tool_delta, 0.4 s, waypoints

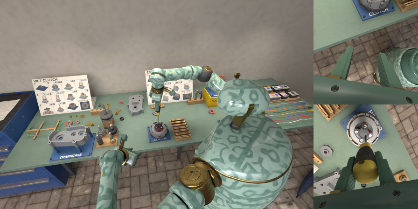R 3 587 639, 0 100 1, -20 1 -98, 32. L -121 691 399, 29 74 60, 90 0 -43, 42. Base. Camera 865, 0 67 75, 100 1 0

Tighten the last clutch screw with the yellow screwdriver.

R507487496500500398490 L500500500 B500500500
